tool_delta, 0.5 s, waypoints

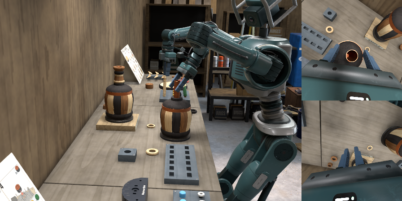R 94 382 1896, -3 100 -2, 44 0 -90, 17. L 120 387 1597, -57 80 -17, -29 0 96, 74. Base. Camera 634, 1 27 96, 100 -2 0

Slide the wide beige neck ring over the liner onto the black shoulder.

R500500500 L589474563504492495504 B500500500
